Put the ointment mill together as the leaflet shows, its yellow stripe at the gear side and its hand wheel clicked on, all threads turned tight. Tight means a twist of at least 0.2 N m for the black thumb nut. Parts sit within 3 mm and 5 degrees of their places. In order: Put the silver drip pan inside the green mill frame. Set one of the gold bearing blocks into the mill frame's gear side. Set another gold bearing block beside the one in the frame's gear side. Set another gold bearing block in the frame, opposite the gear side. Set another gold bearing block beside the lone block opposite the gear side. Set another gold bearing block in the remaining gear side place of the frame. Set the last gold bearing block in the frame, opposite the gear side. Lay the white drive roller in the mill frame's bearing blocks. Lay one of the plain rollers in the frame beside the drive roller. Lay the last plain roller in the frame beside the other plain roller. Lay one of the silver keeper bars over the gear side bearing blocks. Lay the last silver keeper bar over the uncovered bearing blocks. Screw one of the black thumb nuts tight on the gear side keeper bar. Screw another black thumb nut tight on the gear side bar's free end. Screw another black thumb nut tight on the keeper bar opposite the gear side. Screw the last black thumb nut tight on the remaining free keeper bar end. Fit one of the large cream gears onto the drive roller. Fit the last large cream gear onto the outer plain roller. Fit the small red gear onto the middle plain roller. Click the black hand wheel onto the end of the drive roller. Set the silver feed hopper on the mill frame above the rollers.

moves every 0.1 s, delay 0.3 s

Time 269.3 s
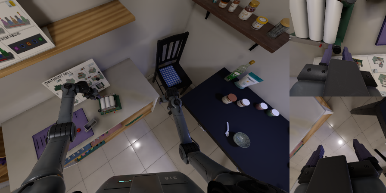C569 R547709315500600500600500506094e560650225 L393705325500600500406500466035e401625249

L500500500500451501500e513513494
L501501500500442500500
L501501500500442500500
L500500501500442500500
L500500500500441500500
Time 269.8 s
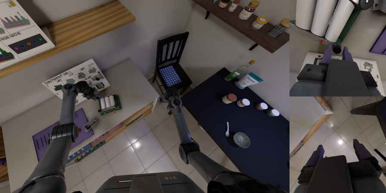C569 R547709315500600500600500506094e560650225 L393705325499600500424499435035e404628248

L500500499500442500500e521515490
L500500500500442501500
L500501500500442501500
L499500501500442501500
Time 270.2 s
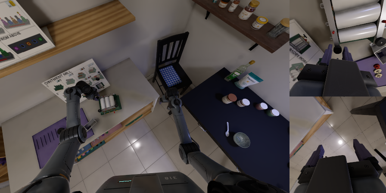C569 R547709315500600500600500506094e560650225 L393705325500600500503500400035e411633245

L500500501500442500500
L500500500500442500500
L500500500500442501500
L500500501500442501500
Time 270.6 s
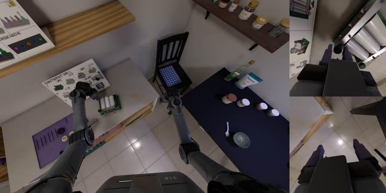C569 R547709315500600500600500506094e560650225 L393706325500600499580500440035e419638242

L500500500500442500500
L499500500500442500500
L500500500500442500500
L500500500500442501500
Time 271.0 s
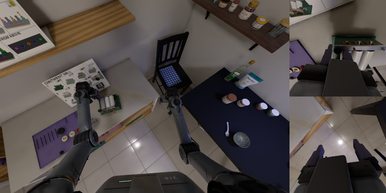C569 R547709315500600500600500506094e560650225 L393706325501600500597500524035e424640241

L500500500500442501500
L500500500500442500500
L500500501500442500500
L499500500500442500500
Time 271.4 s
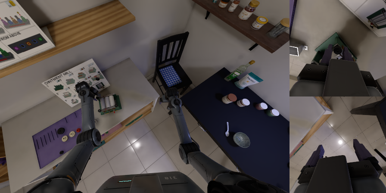C569 R547709315500600500600500506094e560650225 L393706325501600500542499591035e427640242

L499499500500442500500
L500500500499446500492
L501500500499467500500
hold
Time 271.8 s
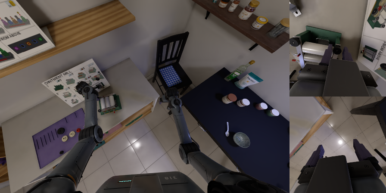C569 R547709315500600500600500506094e560650225 L392706325500600501456499590035e430637247

L500500499500499501500
L499500500500500501492
hold
L499500501500504500500
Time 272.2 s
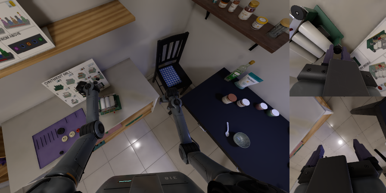C569 R547709315500600500600500506094e560650225 L393706325500600501417500556027e432634252

L499500501500525500500
L499500501500547500492
L500500501500558500500
L500500501500560500500
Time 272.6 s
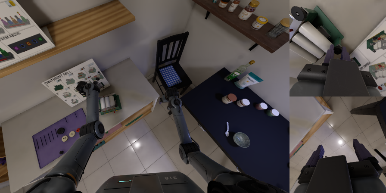C569 R547709314500600500600500506094e560650225 L393706325500600501418500558025e432634252

L500500500500560500500
L500500500500559500500
L500500500500559500500
L500500499500559500500
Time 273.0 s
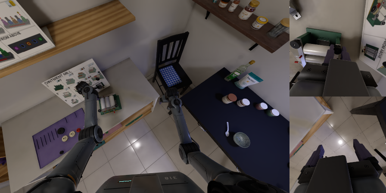C569 R547709314500600500600500506094e560650225 L393706325501600501483499599025e429638246

L500500499500559500500
L500500499500559500500
L500500499500559500500
L499500499500559500500
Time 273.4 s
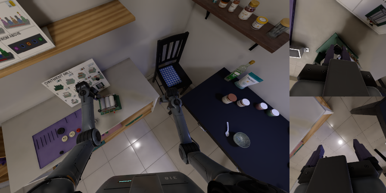C569 R547709315500600500600500506094e560650225 L393706325501600500566499575025e426640242

L499500498500559500500
L499500498500559500500
L498500498500559500500
L498500499500559501500
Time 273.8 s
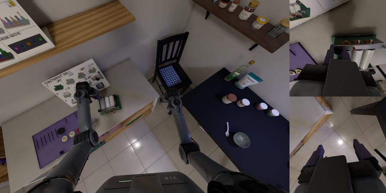C569 R547709315500600500600500506094e560650225 L393706325501600500600499496025e423640241

L498500499500559501500
L498500499500559501500
L497500499500559501500
L497500500500559501500
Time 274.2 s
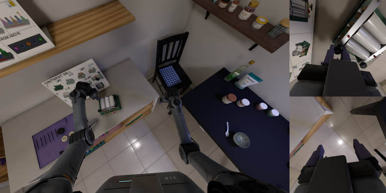C569 R547709315500600500600500506094e560650225 L393706325500600500560500420025e418637242

L497500500500559501500
L497500500501559500500
L498500500501559500500
L498500501501555501510
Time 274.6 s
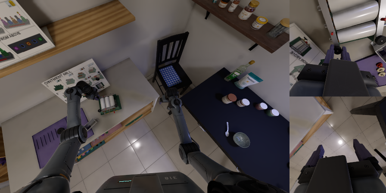C569 R547709314500600500600500506094e560650225 L393706325500600499475499403025e410632246

L498500501500534500500
L498500501500512500500
hold
hold
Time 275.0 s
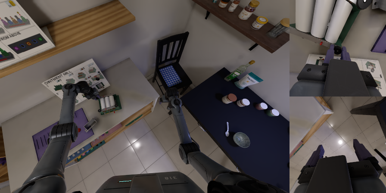C569 R547709314500600500600500506094e560650225 L393706325499600500410500457025e402625249

hold
hold
hold
L500500500500475500500e507508495
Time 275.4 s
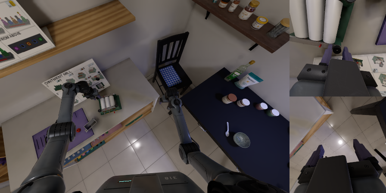C569 R547709315500600500600500506094e560650225 L393706325500600500406499466035e401624250

L500500500500451500500
L501501499500443500500
L500500500500442501500
L500500500500441500500
L500500500500441500500e520516490
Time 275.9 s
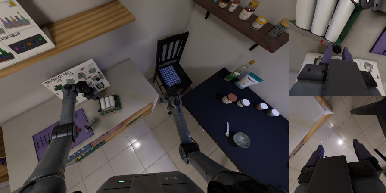C569 R547709315500600500600500506094e560650225 L393706325500600500424500435035e404627249

L500501499500442501500
L501501499500442501500
L500500500500442500500
L500500501500442500500
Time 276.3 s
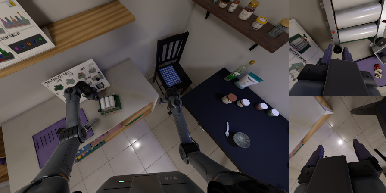C569 R547709315500600500600500506094e560650225 L392706325500600500503500400035e411633245

L500500501500443501500
L500500500500442501500
L500500500500442500500
L500500500500442500500
